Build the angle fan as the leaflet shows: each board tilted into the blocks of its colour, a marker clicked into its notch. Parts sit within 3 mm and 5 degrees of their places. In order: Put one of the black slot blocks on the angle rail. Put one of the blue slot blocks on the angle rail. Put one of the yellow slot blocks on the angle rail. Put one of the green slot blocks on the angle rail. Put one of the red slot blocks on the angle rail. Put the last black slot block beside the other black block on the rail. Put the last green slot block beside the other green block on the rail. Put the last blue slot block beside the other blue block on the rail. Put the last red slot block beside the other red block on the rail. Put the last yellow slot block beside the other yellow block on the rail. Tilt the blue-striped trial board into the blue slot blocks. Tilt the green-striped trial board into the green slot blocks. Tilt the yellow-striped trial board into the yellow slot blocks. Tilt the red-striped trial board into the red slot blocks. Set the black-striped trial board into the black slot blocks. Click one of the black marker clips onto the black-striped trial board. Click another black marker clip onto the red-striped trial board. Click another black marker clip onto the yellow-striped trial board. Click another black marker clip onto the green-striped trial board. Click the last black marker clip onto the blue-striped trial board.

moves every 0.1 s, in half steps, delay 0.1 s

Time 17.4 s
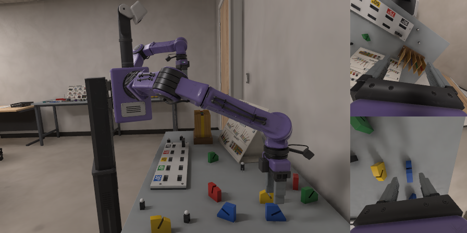C511 R571601419500600500498500400055e496513436 L512521623500600500474500597094e445470675

hold
R498520497500510500488
R495542496500518500483
R495554496498516501500
R496550498500510500500
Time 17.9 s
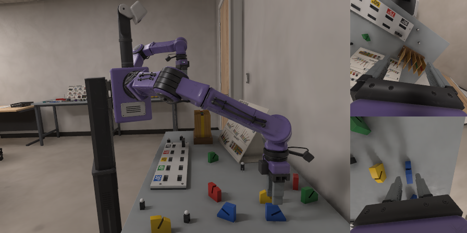C511 R570604419500600500493500400038e497513437 L512521624500600500474500597094e445470675

R500536500
R499524498499502498488
hold
R500504500500500500474
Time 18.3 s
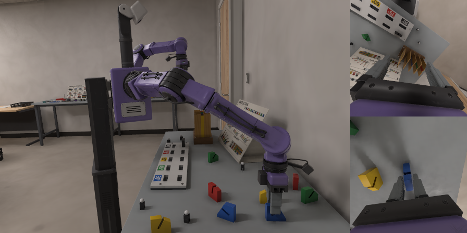C511 R570612419500600500489500401026e501514439 L512521623500600500474500597094e445470675

hold
hold
hold
hold
hold
